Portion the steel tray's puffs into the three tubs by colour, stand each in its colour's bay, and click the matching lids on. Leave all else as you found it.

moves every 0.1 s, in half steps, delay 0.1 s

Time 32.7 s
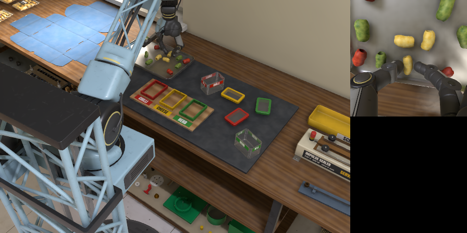C545 R491770632501600499414502551016t500480676i530624657m500519678r470624657e483634539

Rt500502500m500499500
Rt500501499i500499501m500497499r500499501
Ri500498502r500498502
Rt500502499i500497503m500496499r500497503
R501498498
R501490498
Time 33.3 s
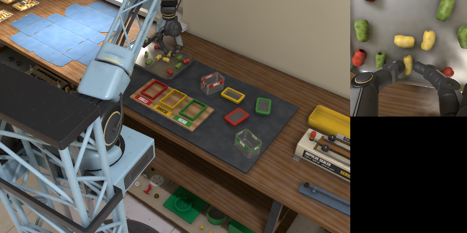C545 R491770632501600499414502551013t500481676i530622659m500518678r470622659e483634539

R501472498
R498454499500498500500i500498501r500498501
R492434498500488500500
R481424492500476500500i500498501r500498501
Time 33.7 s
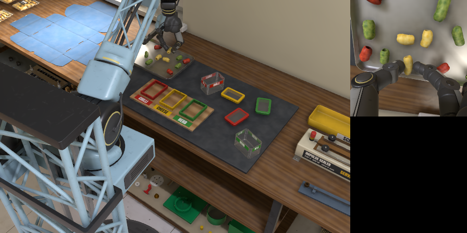C545 R491763631502600499413502549013t500481676i530620661m500518678r470620661e483631537

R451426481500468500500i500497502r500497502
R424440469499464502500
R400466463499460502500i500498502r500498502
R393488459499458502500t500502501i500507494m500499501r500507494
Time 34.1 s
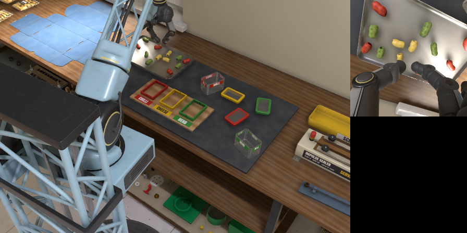C545 R479750627501600500404501527009t500483675i530617663m500515677r470617663e481619531

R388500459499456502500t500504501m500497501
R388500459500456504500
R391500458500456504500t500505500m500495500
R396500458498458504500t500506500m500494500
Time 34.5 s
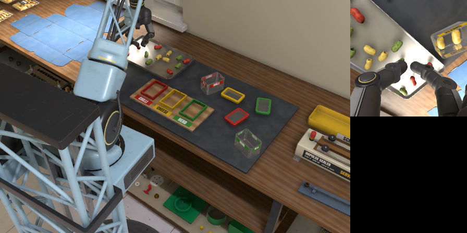C545 R456749618500600501400500496003t500486676i530624657m500513678r470624657e475611528

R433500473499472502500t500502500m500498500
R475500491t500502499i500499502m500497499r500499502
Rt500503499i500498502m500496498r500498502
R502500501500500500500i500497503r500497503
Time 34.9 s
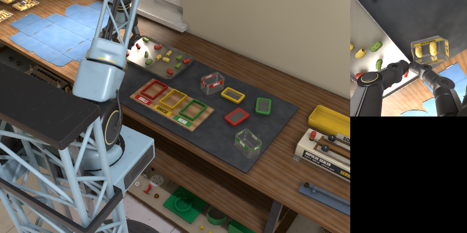C545 R444749613499600500402499479000t500489676i530624657m500510678r470625657e471608527

R510498503500506500500t500500499m500499499
R529498509500514500500t500492500i500501500m500506500r500501500
R551500518498522499500t500486500i500502498m500513500r500502498
R566502524498528499500t500485500i500502498m500514500r500502498
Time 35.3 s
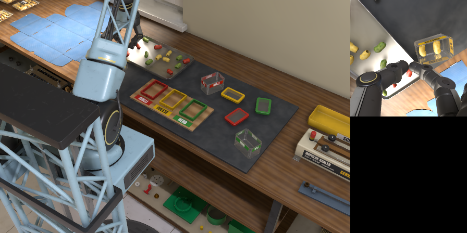C545 R448749614499600500401500485002t500486676i530623658m500512678r470623658e471608527

R582500533501530498500i500502498r500502498
R598500537501532498500i500505496r500505496
R605500540501534498500
R605500540501534498500i500502498r500502498
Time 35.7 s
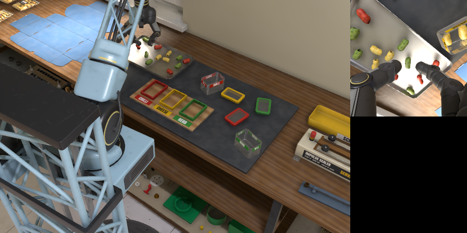C545 R466749622500600500400500508027t500474676i530624658m500524678r470624658e476612528

R600508537499532497500
R590518535501532498500
R572532527501530498500
R547540518501528498500
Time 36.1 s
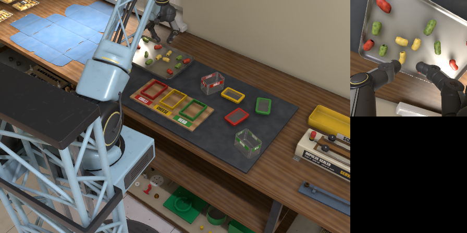C545 R486752630501600499405501531028t500473676i530624657m500524678r470624657e482620532

R524540510501522498500
R509534505501516498500
R503518499501508498500
hold
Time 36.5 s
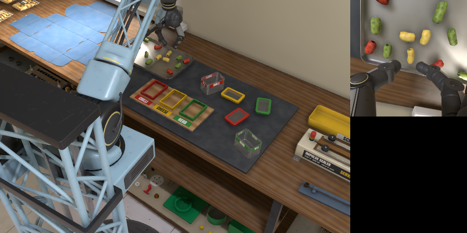C545 R491759632501600499411502545028t500473676i530624657m500524678r470624657e483627535

hold
R500498500500500500500
hold
hold
R497512501500498500500
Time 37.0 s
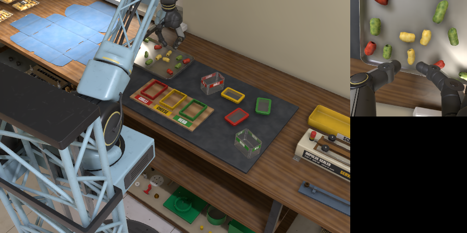C545 R491760632502600499411502546028t500473676i530624657m500524678r470624657e483628536

R493528501500494500500
R492544502500492500500
R495548502500494500500
R498540499
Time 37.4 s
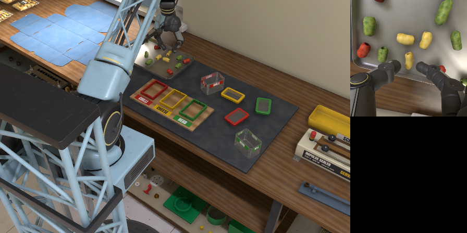C545 R490765632502600499410502543028t500473676i530624657m500524678r470624657e483631537

R500524500
R500510500
hold
hold
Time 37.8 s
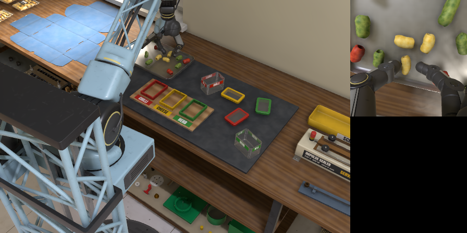C545 R489770632502600499409502542027t500473676i530624657m500524677r470624657e483634539

Rm500501501
hold
Rt500504500m500497501
Rt500505500
Rm500496500
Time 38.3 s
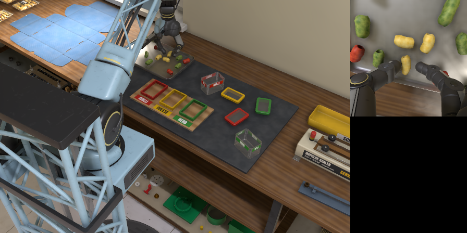C545 R489770632501600499409502542027t500474676i530624657m500523678r470624657e483634539

Rt500505500m500495500
Rt500505500
Rm500496500
Rt500505500m500496500
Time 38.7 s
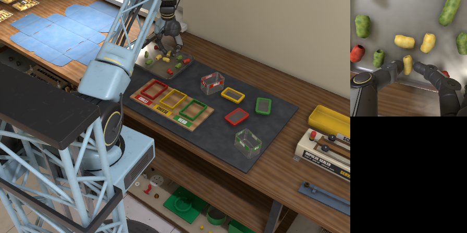C545 R490770632502600499409502542016t500480676i530624657m500519678r470624657e484634539

Rt500505500m500496500
R498504499500498500500t500501499i500498501m500498499r500498501
Ri500496504r500496504
R500502500500500500500i500495504r500495504
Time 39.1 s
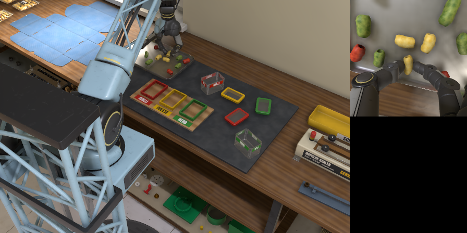C545 R489770632502600499409502541013t500481676i530623658m500518678r470623658e483634539

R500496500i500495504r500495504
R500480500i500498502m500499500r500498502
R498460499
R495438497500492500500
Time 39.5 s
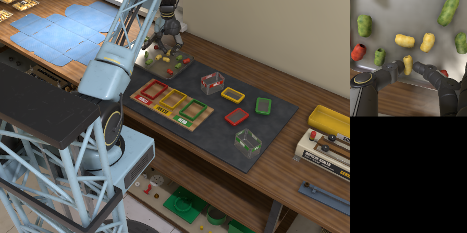C545 R489768632502600499409502541014t500481675i530615665m500518677r470616665e483633538

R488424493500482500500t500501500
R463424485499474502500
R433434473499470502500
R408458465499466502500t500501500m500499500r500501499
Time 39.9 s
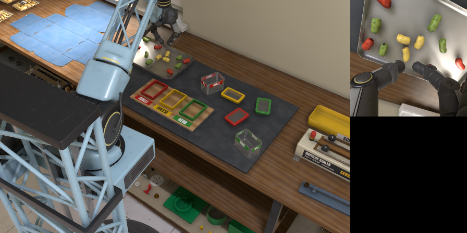C545 R486755630502600500405502531013t500481675i530619662m500517678r470619662e482623534

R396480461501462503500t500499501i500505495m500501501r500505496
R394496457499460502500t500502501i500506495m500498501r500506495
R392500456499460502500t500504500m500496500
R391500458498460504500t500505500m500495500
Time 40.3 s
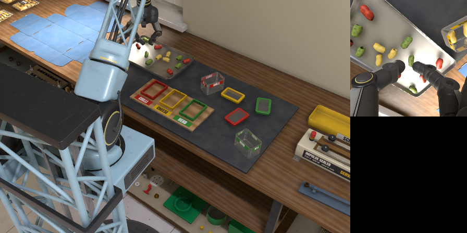C545 R463749621501600500400501501012t500482676i530621661m500517678r470622659e477613529

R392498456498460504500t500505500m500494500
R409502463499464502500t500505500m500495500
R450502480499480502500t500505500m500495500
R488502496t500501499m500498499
